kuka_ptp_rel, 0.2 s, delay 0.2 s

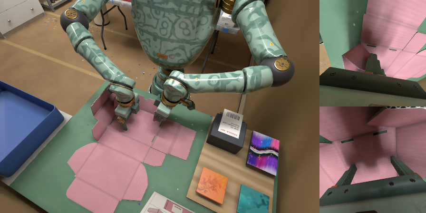R joints 85 7 -109 76 106 -80 4, 470 -5 835, 0 1 -100, -100 -2 0, 99. L joints 75 42 -93 111 86 -75 5, 439 118 872, 14 -24 -96, 99 4 13, 0. Torso joints 347. Base. Camera 779 269 1474, -53 -23 -81, -42 91 1

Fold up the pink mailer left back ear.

R: PTP_REL {A1 -0.18, A2 -0.07, A3 -0.02, A4 -0.21, A5 -0.08, A6 0.09, A7 -0.13}
R: GRIP(99.8)
L: PTP_REL {A1 2.22, A2 -3.60, A3 0.42, A4 -13.14, A5 9.03, A6 -2.39, A7 -5.66}
SET_torso({t1 1.1})
